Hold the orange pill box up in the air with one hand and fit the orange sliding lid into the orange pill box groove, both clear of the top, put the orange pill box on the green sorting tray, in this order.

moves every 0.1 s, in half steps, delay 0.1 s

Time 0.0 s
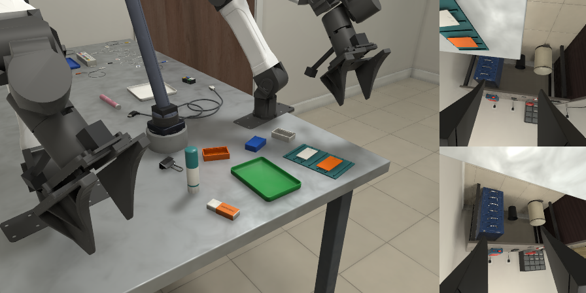C529 R466582342557575467539511591075 L579585453532574441590496543075

hold
R504502506 L496500494500508500500
R509504518503502499500 L489498486503522499493
R529504537504498496500 L482500473504540497500
R555502559508494493496 L473504460506560496493
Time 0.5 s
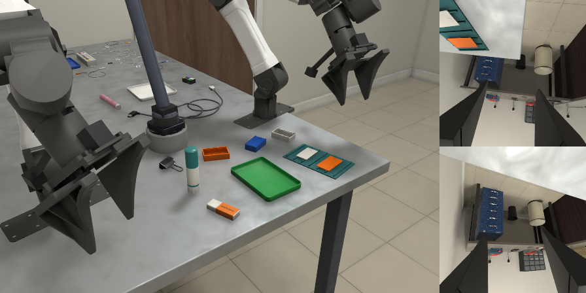C529 R466582343557575467539510592075 L579585453531574441591495541068

R581510583512486490500 L465504444507578495500
R601518602516482490500 L459504435506592492493
R610524616517480488500 L455506428504600488500
R612526624517478488496 L452508427502604487493
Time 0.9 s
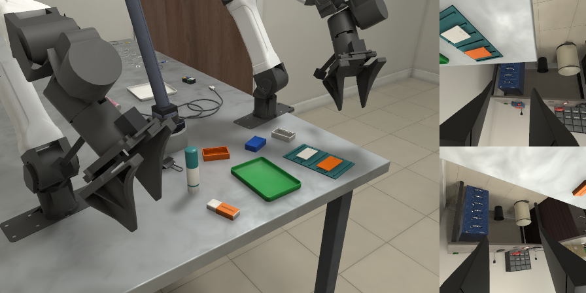C529 R480583358564574480525504597071 L575587445510577437599492506054

R607524630513478487500 L452512427499604488500
R600520635512480486497 L453518425497604487493
R590516642508480484500 L454526427496600489500
R578516647508482484500 L455534433496594491500
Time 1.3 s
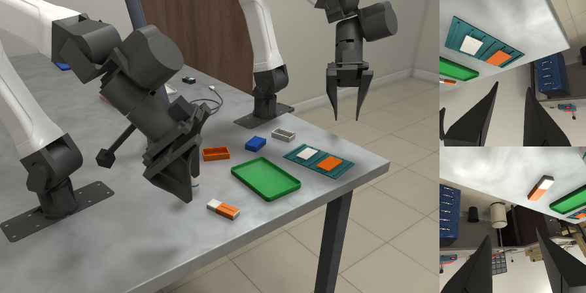C529 R493585376569573495510498600064 L570590437489579439594488468040

R562520652509484487500 L461540444498582495500
R543526658509486491496 L468542457499568497500
R522530661510488494500 L475536470500552500500
R502534660510490498500 L481528479499536502500
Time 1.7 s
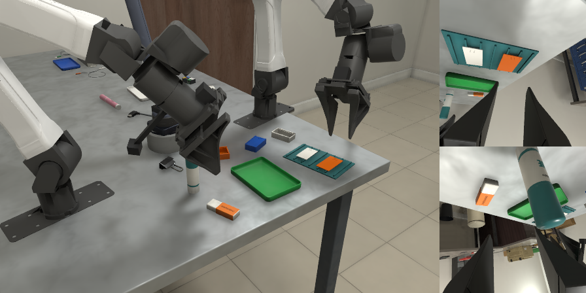C529 R501587400572569509494494600060 L565597430470580448577488437040

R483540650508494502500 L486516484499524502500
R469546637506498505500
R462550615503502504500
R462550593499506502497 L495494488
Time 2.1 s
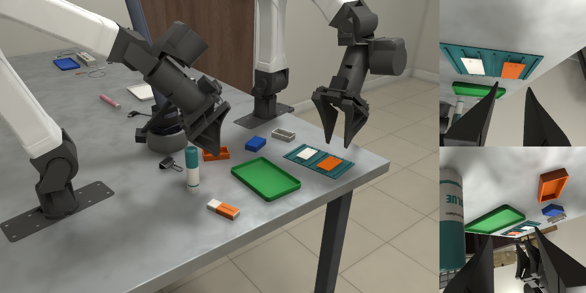C529 R498592424569570519482491598060 L563601429465581453570489429040

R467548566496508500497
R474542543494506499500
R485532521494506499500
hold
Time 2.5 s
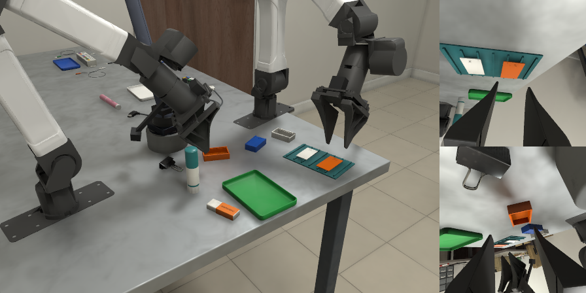C529 R492598436567571520480492598057 L563601429465581453569488429040

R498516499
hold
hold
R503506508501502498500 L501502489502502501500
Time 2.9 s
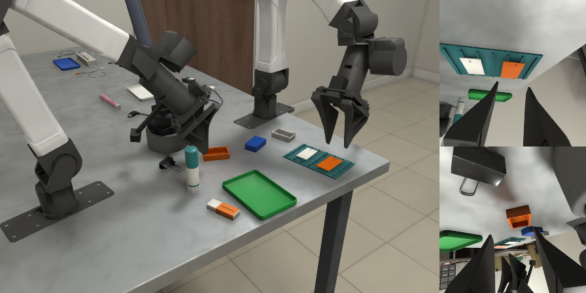C529 R492598437568571518481493598057 L563601429465581453569488429040

R510498525504500497500 L508516484506500496500
R512504538 L511530483511500496500
R512518542499498502500 L511542483516500499500
R514526538498500504500 L514540485513500500500
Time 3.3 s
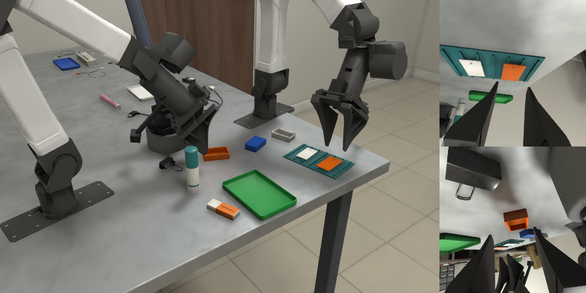C529 R491600438567572518480493598057 L563603428464582455568491428040

R518524531496502504500 L516530486512498499500
R518518522496502503500 L515516488
R516510517
hold
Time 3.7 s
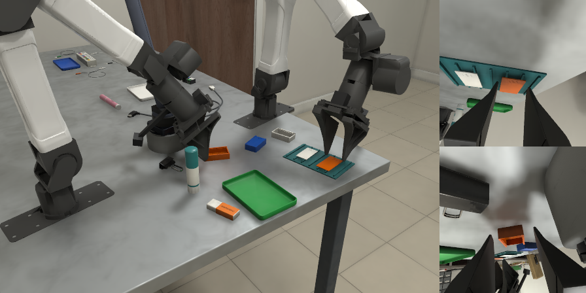C529 R491606441562576516479497598057 L563608428462584460569497427040

R515494514
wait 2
L511500488500500496500
L508504493501502498500
L504508497504504500500
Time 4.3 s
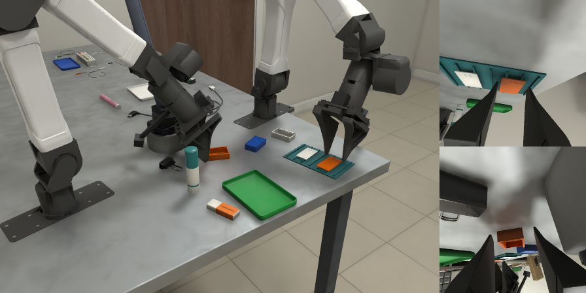C529 R491606441563576516479497598057 L563608428462584460569497427040

L503512499506504501500
L503514499506504501500
L503510499
hold
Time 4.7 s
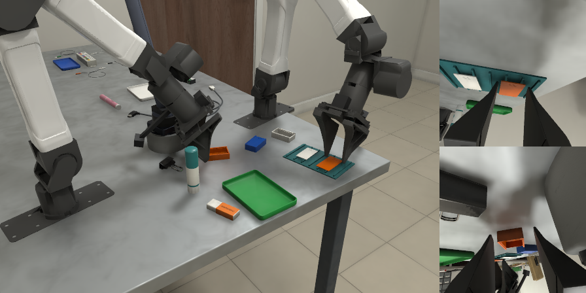C529 R491606441563576516479497598057 L563609428461584462568499427040

hold
hold
R513492513502502496485 L504502497503504499494
hold
hold
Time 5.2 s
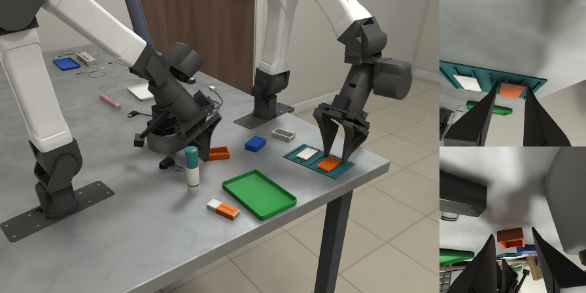C529 R492606441562577516479497598042 L563609428461584462568499427034

hold
hold
R512490511503502495484 L504502497503502499491
hold
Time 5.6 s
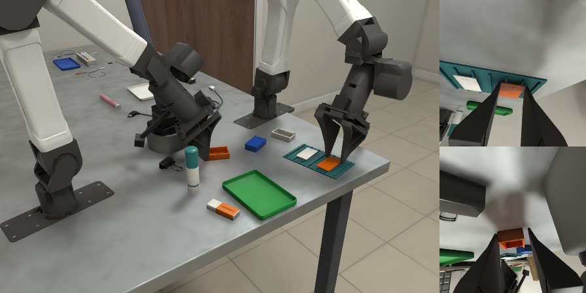C529 R492606441563576516479497598034 L563609428460584463568500427031

R511492510
hold
R509490509502502496500 L504498497
R502480501498492499500 L500486500503500499490
R496466491494482504500 L496470504504498497500
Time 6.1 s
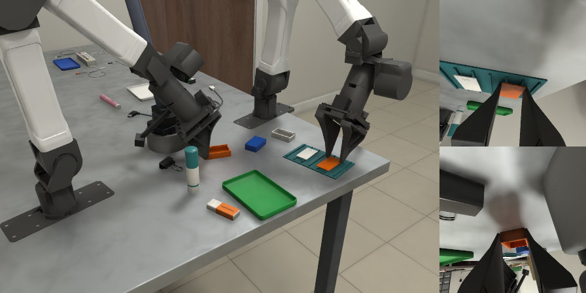C529 R492606442563576516479497598035 L563609428460584463568500427031

R495442479490468506500 L487452509
R501416471487456507500 L478434513505500498500
R518392460490450506500 L463410515504504497500
R534388450492444507500 L452394516504510497500
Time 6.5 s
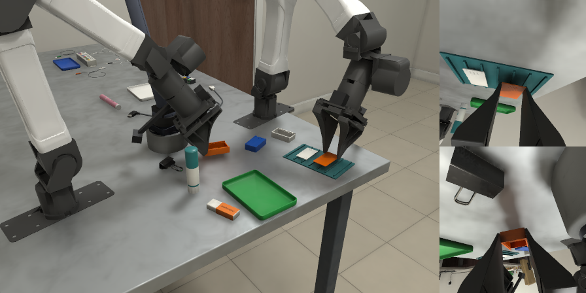C529 R492601439559578519470500595035 L561606429460584464568501427031

R550408436494444513500 L431392517500518500500
R563434424495444515500 L412394519498528504500
R573458418498446513500 L408408519497530505500
R577478422501448507500 L411422516496530507500
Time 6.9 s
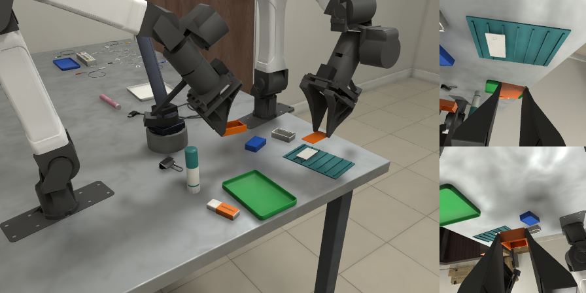C529 R503586429555579527455501589035 L553592429458584466561498421031

R574490432504454497500 L423438506494528508500
R569488447507460490500 L436452499494526508500
R556488463506470487500 L451470491496520507500
R546488476507480490500 L463484488499516506500
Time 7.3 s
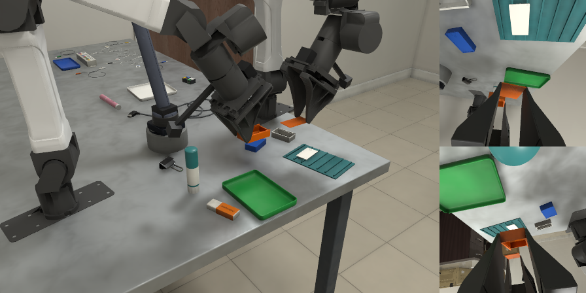C529 R514585417551579535443500582035 L543585431452583471551499414031

R532490489 L477492488
hold
hold
R515490505503494495500
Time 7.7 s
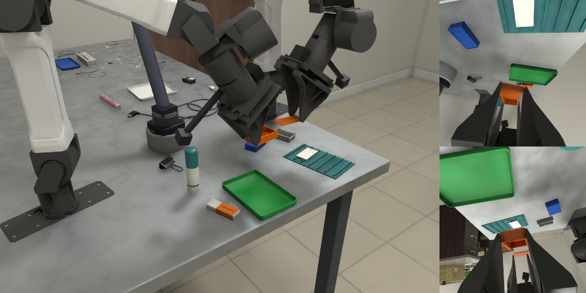C529 R517585414550577539439500579035 L540584430451583473547499412031

hold
R514490503 L490494493
R506494501501500498500 L488494485
R500498500500500500500 L483494476497502505500
L477494470
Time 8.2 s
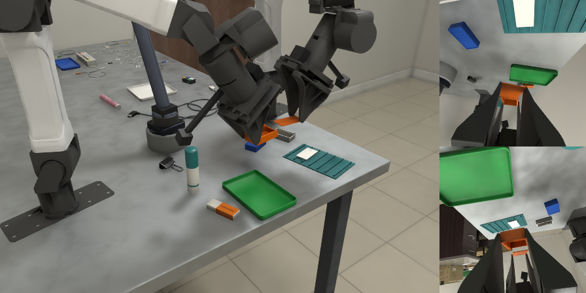C529 R517585414550577539438500579035 L540584430450583473547499411031

R500500500 L473494469499502506500
L475492470497502505500
L480492472497502505500
hold
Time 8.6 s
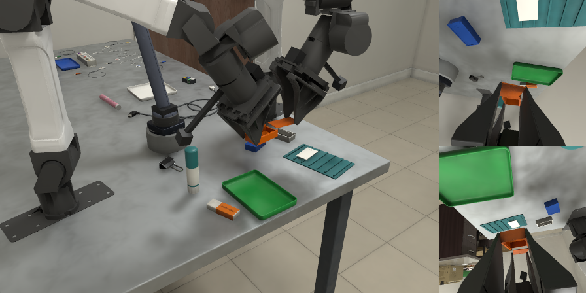C529 R517585414550577539438500579035 L537585428449583476545501411031

L490492479
hold
hold
L490506488497500505500
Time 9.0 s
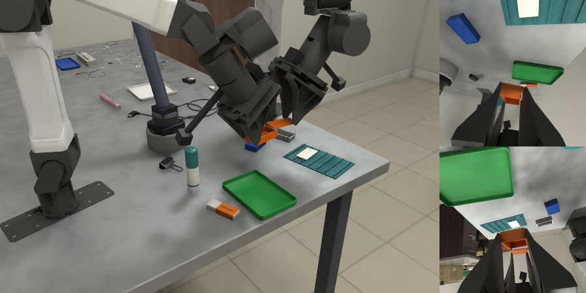C529 R517585414550577539438500579035 L536585427449582476544502410031

L491516491501498507500
L496522491501496507500
L503524490501492507500
L511516492499484502500
L514504489496478498500
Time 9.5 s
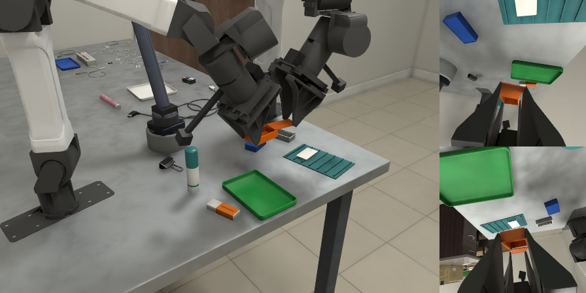C529 R517585414550577539438500579035 L536586427448582475545502411031

L510500489496474496500
L504498491494472495500
L500496491492470494500
L497496492492470494500
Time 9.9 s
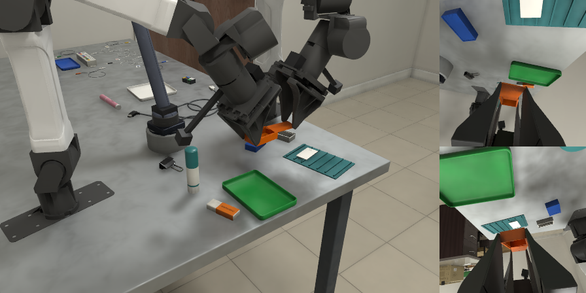C529 R517585414550578539439500579035 L536586427450582471553503415031

L497496492492470494500
L494496495493472496500
R503496504 L489494495
R504494506 L485492490495484497500
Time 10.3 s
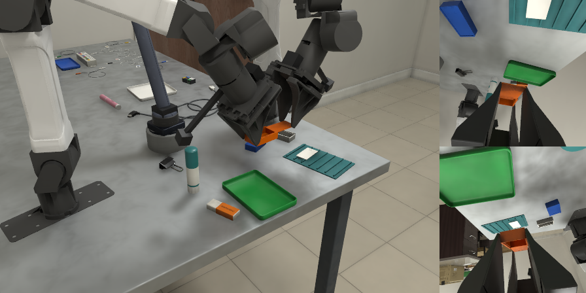C529 R517585414550578539439500579035 L535586427454582465561501421031

R505492507504498497500 L479488476
R507492508 L475486461495498497500
R510490507503500495500 L474486458494502499500
L476484454
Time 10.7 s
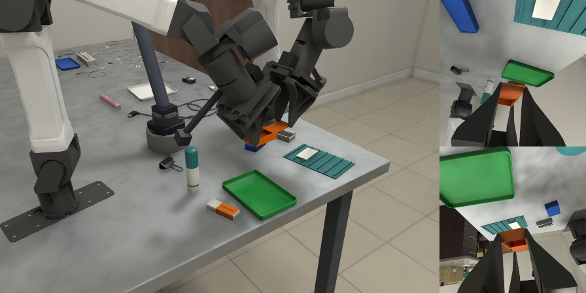C529 R516585414549578539438500579035 L533586427457583464566501425031

R520486510504500491500
L484482461487504503500
hold
R527480513
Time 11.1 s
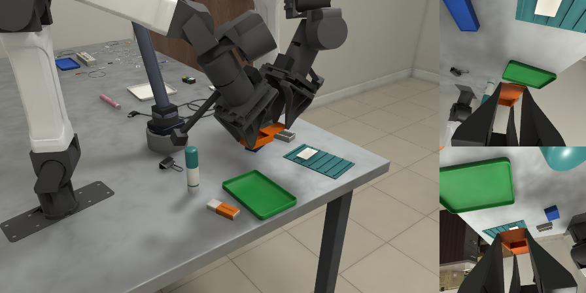C529 R514586413547580537439499579035 L532586426458584466566502424031

R525482513 L488484467
R514488507504500493500 L489488477486504506500
R503496504501500498500 L494492486485506508500
R499498502500500500500 L495494488481508511500
L494496486480508512500
L492498480485506508500
L491498473492502503500
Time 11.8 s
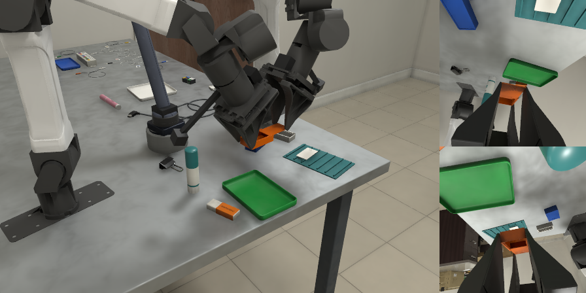C529 R514586413547580537438499579035 L532587425456582464565501424031

L488498470
L486498466
L488496467
L490494470496500500500
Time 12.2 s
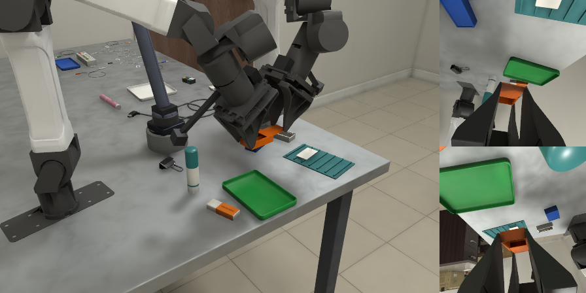C529 R514586413546581537439499579035 L530587424455582464564501423031

L494492472
hold
hold
hold
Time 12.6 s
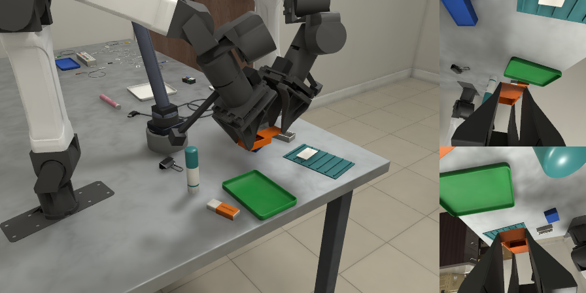C529 R513587413545581536439499579035 L530588424454582465564502423031

R505496503501500498500 L500492482495500497512
R500498500500500500500 L501494489496500498500
L504496504499498502500
L513498522504488504500
L532502530513460505500
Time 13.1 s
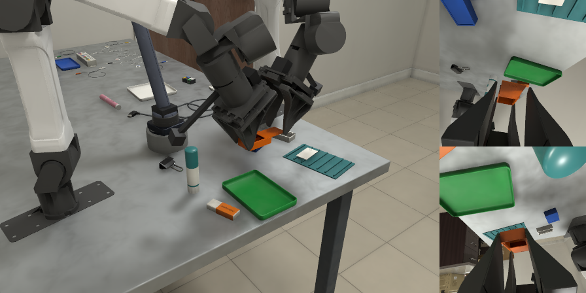C529 R513587413545581536439499579035 L529588424454582465564502423043

L548506538524428505508
L554512545532400507500
L554516548538382508507
L549518545543374508500
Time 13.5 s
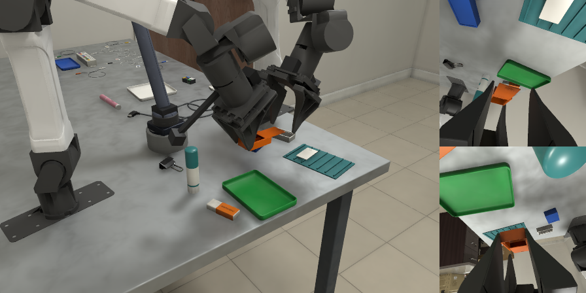C529 R513587412545581536439499579035 L535588428462584461581510442058

L544516538543370508507
L539514529543372508500
L535514520543374508507
L532516512541386507500
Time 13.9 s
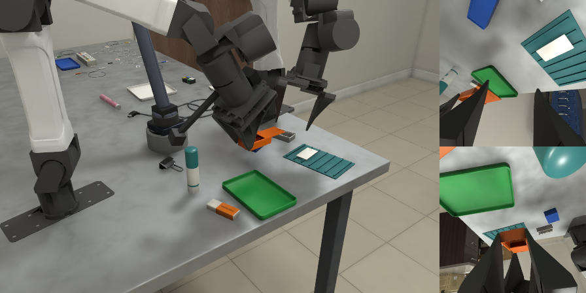C529 R513587412545581536439499579035 L540590432477589461597519486065

L529518501537400507500
L526514493530426504500
L523506485520450501500
hold
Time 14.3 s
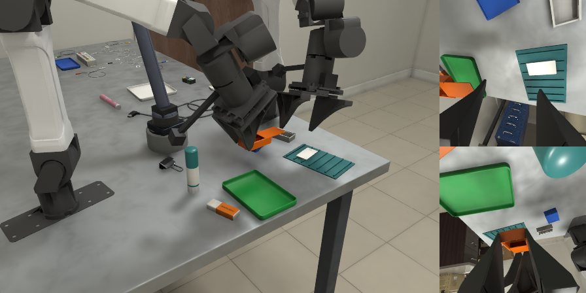C529 R513587412545581536439499579035 L543593434488595469592522532072

hold
L511498496
hold
L508498497503494499500
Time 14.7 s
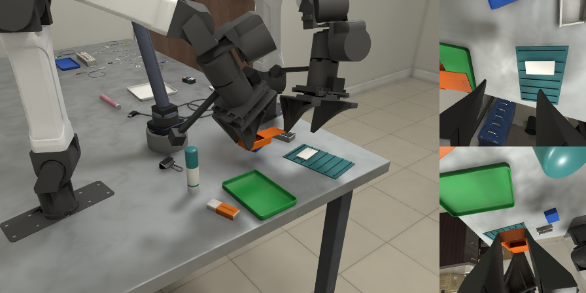C529 R513587412545581536439499579035 L544593432491596472588521543072

L505498485498496499500
L500498473496496498500
L495498466
L490498462495496497500
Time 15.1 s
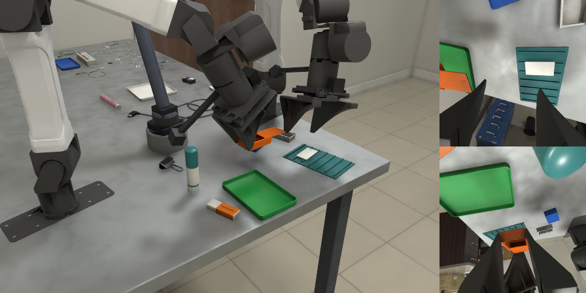C529 R513587412545581536439499579035 L543594431491596472587521544072

R501496503 L488496458
R504494504501500498500 L487494460492496498500
R508492506502500496500 L483492458491496500500
R512490508503498495500 L480492456
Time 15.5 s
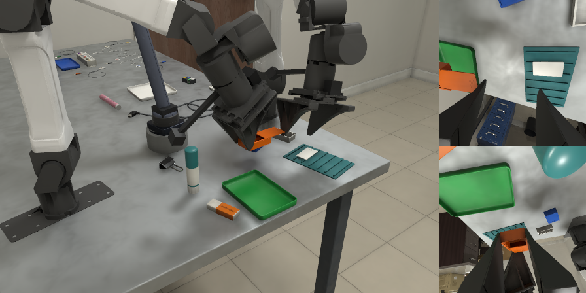C529 R513587413545582536439499579035 L541594429491595472587521544072

R515488510504498493500 L475490452490496502500
R517486511504498491500 L472490450
R521484513 L468490448490498502500
R521484515505496489500 L467488445489498504500
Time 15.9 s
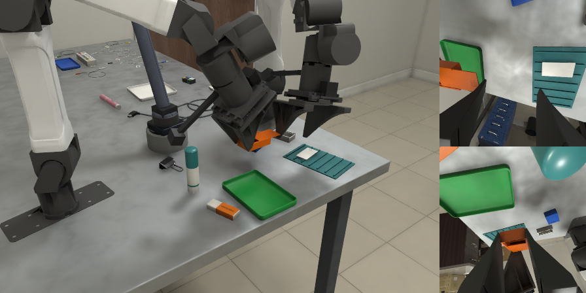C529 R513587412545582536439499579035 L538593426491595471587522544072

R525480517506496487500 L463486444
R530478520508496484500 L461484440486498506500
L462484443486500506500
R534476522 L465484444483500507500
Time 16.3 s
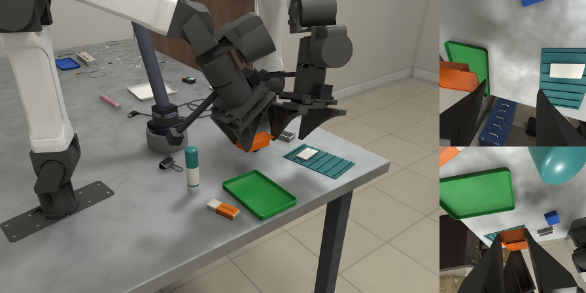C529 R512587412544582535439499579035 L534593423491595471588521544072

R544468529512494477500 L464480442481502511500
R555458537514492471500 L463476436478502513500
R567448545516488463500 L459470430473502518500
R574438553519486458500 L453466425470504520500
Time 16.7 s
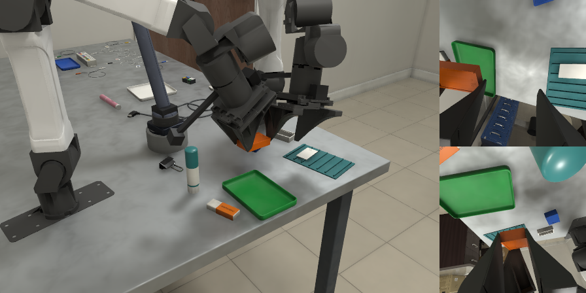C529 R513587412545582535439499579035 L533593421491595470588522543071

R584428560522484453500 L447460419465506525500
R592418566524482447500 L444458416464506527500
R593416569 L444458416
R593416569
R593416569524482447500
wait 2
R568442548517488462500 L458470441472504520500
R541466530512492477500 L474480462482500513500
R521482515505496489500 L486488479487496512500
R504494504502498496500 L494492495491488509500
R503496504501500498500 L494496504490484511500
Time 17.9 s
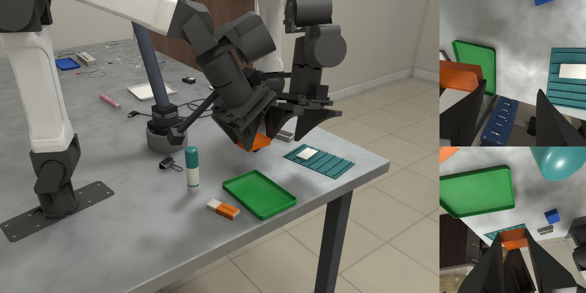C529 R513587412545582536440499580035 L533593421491595470587522544072

R503496504 L488498510487480512500
L486498515489484508500
R506494505 L484498510492490503500
R516486513504498491500 L480492486489496504500
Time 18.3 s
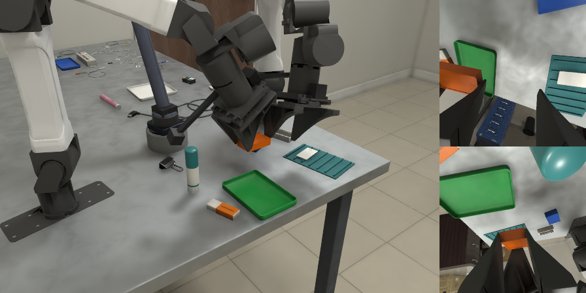C529 R513587412545582535440499580035 L532593424491594468583525549072

R529478519507496486500 L475486461486500506500
R538470526510494480500 L472482450482502509500
R551460532511492474500 L467476445480504512500
R561452540514490467500 L460470437476504517500
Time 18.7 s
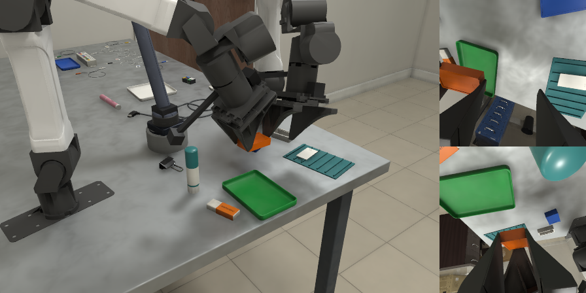C529 R513587412545582535440499580035 L531593423491594467583526550072

R571442547517488462500 L453464429470506519500
R582432555520486456500 L447458422466508523500
R590424561522484451500 L441452417464508527500
R592422562 L439452416462508526500
R590422561522484451500 L439452416
hold
R590422561
R587424559522484453500 L442454419465508525500
R568440548517488462500 L456464435472506520500
R546458534513492475500 L475474456480506512500
R524476519506496487500 L513484475483510494500
R505492507502498496500 L556486486481514475500
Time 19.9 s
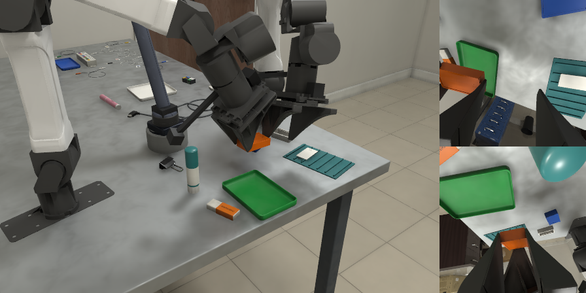C529 R513587412545582535440499580035 L530593423490594466583526549071

R503496504500490500500 L607464466471516456500
R503498504497478501500 L654440443456514440500
R504500502495460502500 L682430428454510432500
R508502502492444503500 L691430419455508428500
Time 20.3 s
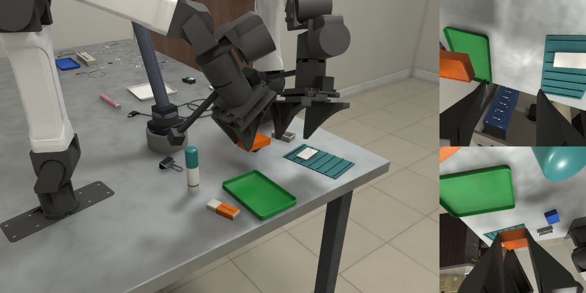C529 R513587412544582536438500578035 L541591421501591459588519544072

R514504503490428502500 L676430421461506435500
R520506501489416499500 L651436431468504444500
R524504501491408496500 L616452448477502457500
R526504502495402493500 L581468464486500470500
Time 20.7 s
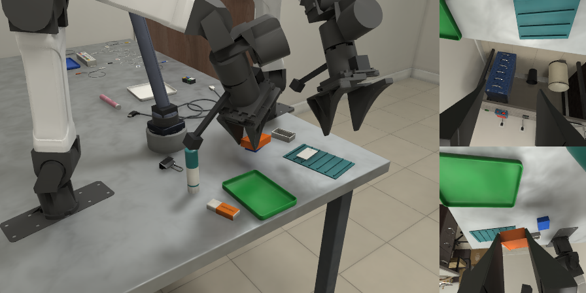C529 R516587412534584542419503559035 L563584413523580445591503542072

R528510503499400493500
R528516503504402493500 L533486483
R525530504509408496500 L523488485
R521542504513416497500
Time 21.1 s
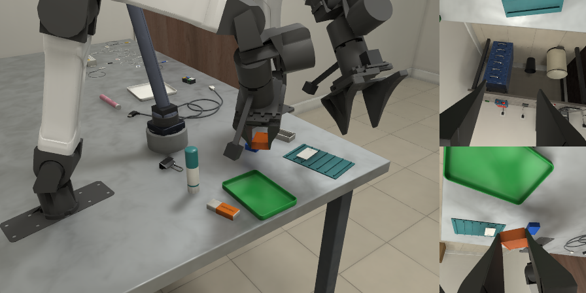C529 R523589412516584551402508518035 L569582411528577442591497541072

R514550503515430501500
R510550503516444504500
R508542502
R508528502
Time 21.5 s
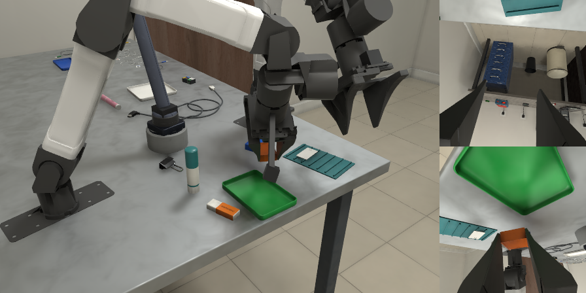C529 R525596411501583556400507493035 L569582411528577442591497541072

R508516502
R508504502507492499500
hold
hold
